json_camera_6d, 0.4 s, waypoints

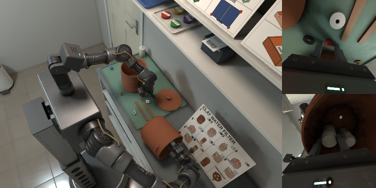R 156 276 1235, -58 -62 53, 3 63 78, 51. L 22 1 1597, -12 36 93, -92 32 -24, 39. Base. Camera 1317, 1 -58 -81
{"right": {"position": [0.156, 0.276, 1.235], "rotation": [0.816, -0.463, 0.347, 0.027, 0.630, 0.776], "gripper": 0.051}, "left": {"position": [0.022, 0.001, 1.597], "rotation": [0.382, 0.878, -0.288, -0.917, 0.320, -0.240], "gripper": 0.039}, "base": [0.000, 0.000, 0.000]}

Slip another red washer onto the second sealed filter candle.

{"right": {"position": [0.153, 0.271, 1.238], "rotation": [0.816, -0.463, 0.347, 0.025, 0.628, 0.778], "gripper": 0.041}, "left": {"position": [0.022, 0.001, 1.598], "rotation": [0.382, 0.878, -0.288, -0.916, 0.319, -0.242], "gripper": 0.039}, "base": [0.000, 0.000, 0.000]}
